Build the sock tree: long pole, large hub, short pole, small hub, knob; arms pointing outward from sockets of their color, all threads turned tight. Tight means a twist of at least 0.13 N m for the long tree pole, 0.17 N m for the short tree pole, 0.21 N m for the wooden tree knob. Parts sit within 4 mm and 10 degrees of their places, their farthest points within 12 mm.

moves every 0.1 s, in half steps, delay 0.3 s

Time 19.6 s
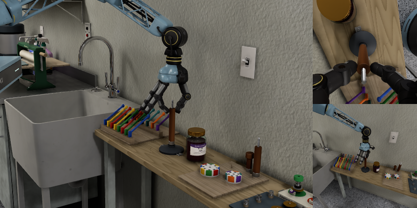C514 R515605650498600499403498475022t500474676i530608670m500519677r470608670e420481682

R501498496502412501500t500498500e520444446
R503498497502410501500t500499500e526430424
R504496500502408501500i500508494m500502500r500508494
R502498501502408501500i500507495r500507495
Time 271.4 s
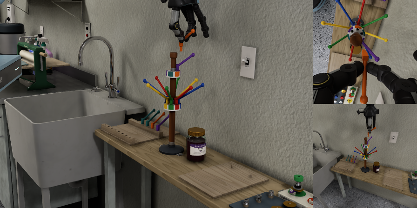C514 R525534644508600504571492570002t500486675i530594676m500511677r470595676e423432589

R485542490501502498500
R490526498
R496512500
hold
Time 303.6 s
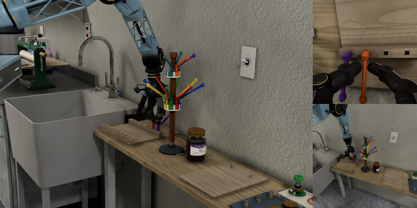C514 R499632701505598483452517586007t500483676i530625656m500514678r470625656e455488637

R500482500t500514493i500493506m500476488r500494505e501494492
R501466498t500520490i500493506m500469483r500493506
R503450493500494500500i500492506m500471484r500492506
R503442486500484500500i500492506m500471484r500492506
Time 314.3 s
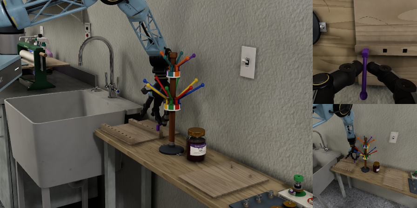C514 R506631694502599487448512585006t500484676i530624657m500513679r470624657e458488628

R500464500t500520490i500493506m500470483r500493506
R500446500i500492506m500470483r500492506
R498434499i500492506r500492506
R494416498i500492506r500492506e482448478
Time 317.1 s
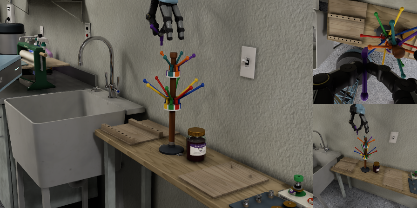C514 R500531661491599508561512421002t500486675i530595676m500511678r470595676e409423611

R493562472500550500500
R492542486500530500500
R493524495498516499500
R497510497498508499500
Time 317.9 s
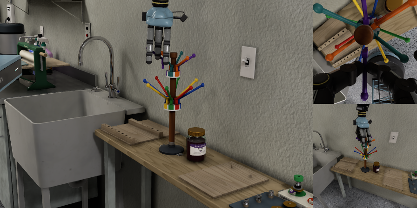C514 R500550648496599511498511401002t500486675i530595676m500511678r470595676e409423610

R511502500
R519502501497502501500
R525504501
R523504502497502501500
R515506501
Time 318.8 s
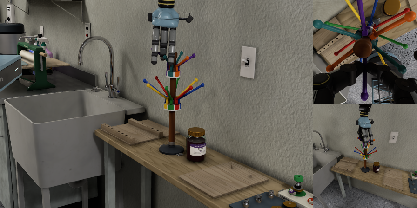C514 R505551649495599510497509400002t500486675i530595676m500511678r470595676e413426612

R502512501
hold
hold
hold
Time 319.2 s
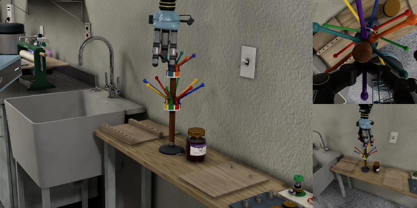C514 R506553649495599510497509400002t500486675i530595676m500511678r470595676e414427612

R504514500501500503500t500524488m500462477
R506522500500500506500t500525487m500461475
R506522500500500511500m500460475
R504514501501500509500
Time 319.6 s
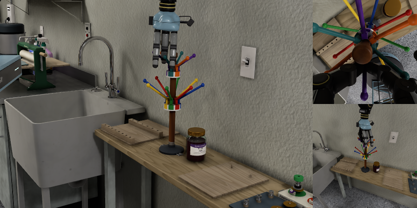C514 R506554649495599510497510400001t500486675i530595676m500511678r470595676e415427612

R503508499500500504500
hold
hold
R504510501
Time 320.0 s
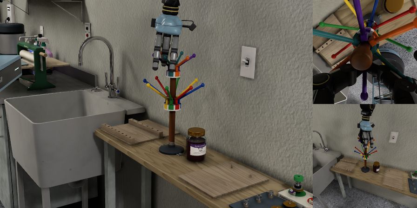C514 R506557649489599510496510401001t500487674i530595676m500511677r470595676e419430613

R504512501
R504514501
hold
R504514500
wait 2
R502514501499500497500t500513495m500478490
R502512501500500496500t500501500m500499500
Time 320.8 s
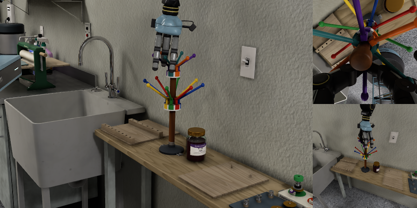C514 R506557649489599510496510401001t500487674i530595676m500511677r470595676e419430613

R502510501500500494500t500499500m500500501
R502510501500500496500m500500499
R500506500500500496500t500499500m500499499
R498498499500500496500t500499500m500500499
R497482497t500497500m500502500
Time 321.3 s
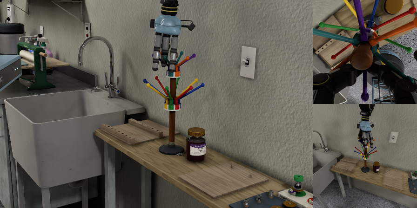C514 R506557649492599510497510401004t500486674i530595676m500513678r470595676e418429613

R495470496501500498500
R496462494
R496460494i500504498m500501500r500504498
R497474497i500516492m500502500r500516492
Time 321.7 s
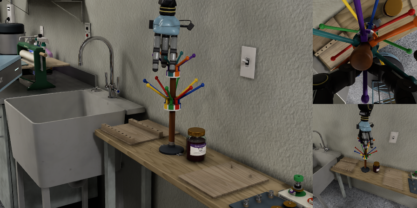C514 R506557649495599509497509400007t500484675i530595676m500514678r470595676e416428613

Rt500499501i500517491r500517491
Ri500519487r500519488
Rt500499501i500515488r500513490
R500496500t500497500i500512490m500503500r500512490
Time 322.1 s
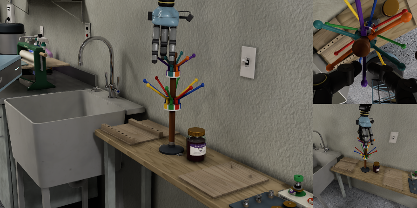C514 R505550648495599510497510401010t500482675i530600674m500515678r470599674e412425612

R496478499t500494500i500508494m500506500r500508493
R491452495t500491500i500504497m500509500r500506495
R483424494498500499500t500489500m500511500
R478410492494500498500t500488500m500512500
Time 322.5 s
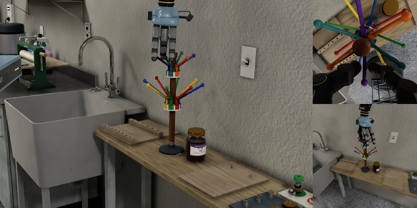C514 R505549648495599510497510401012t500481676i530620660m500517678r470619662e412425612

R471414487488500493500t500487500m500512500
R465430478484502492500t500489500i500501499m500510500
R462460475489500496500
R469488474
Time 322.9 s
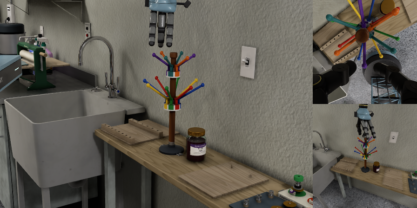C514 R502535647496600508497508400034t500471676i530624657m500528678r470625657e404420610

R483502483
hold
hold
hold
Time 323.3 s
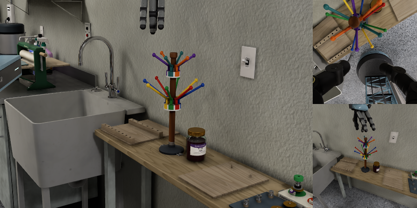C514 R495526642500600501497501400054t500461676i530625657m500537678r470625657e392414609

hold
hold
hold
hold
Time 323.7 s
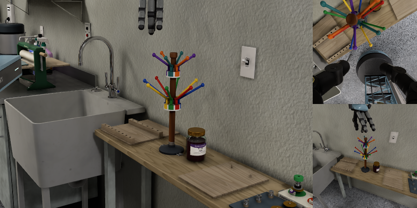C514 R494526641500600501497501400055t500460676i530625657m500538678r470625657e392414609

hold
hold
hold
hold
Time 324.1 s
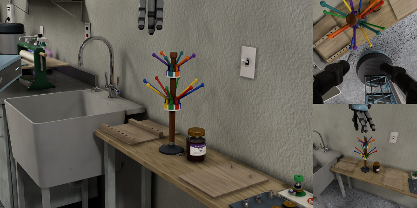C514 R494526641500600500497500400055t500460676i530625657m500538678r470625657e392414609

hold
hold
hold
hold
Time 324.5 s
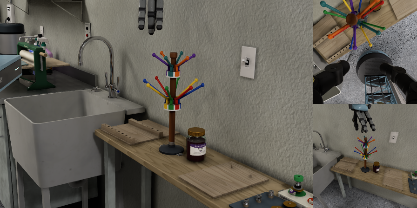C514 R494526641500600500497500400055t500460676i530625657m500538678r470625657e392414609

done
